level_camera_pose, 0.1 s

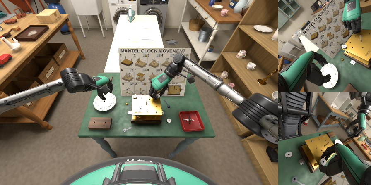R 104 520 387, -1 100 1, -90 -1 -45, 21, tips 15 29 125, 24 65 125, 7 65 125, -10 40 66, -21 39 60. L -162 458 350, 0 100 1, -34 0 -94, 34, tips 15 -22 125, 23 -71 126, 6 -71 125, -10 -40 66, -22 -39 59. Base. Head 0 52. Camera 1489, 0 78 62, 100 0 0
R526630347499600501410499455021t500500500i500500500m500500500r500500500l500500500 L460614338500600501466500406034t500500500i500500500m500500500r500500500l500500500 B500500500 E500500

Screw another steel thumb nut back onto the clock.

R526630347499600501411500454021t500499500i500501500m500497501r500500499 L460614337500600501466501406034
